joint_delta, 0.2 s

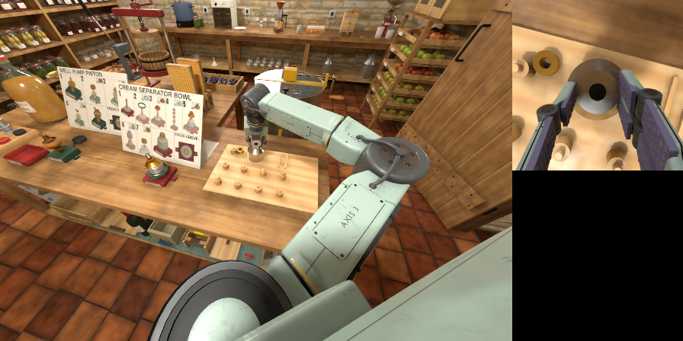R joints 77 101 -87 103 -94 76 49, 757 -246 95, 33 -13 -94, -37 -93 0, 42. Torso joints 589. Base. Head -22 48. Camera 229 -30 556, 62 -25 -74, -38 -93 0

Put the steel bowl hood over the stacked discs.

R498513516496517512494491 B500500500 E501500
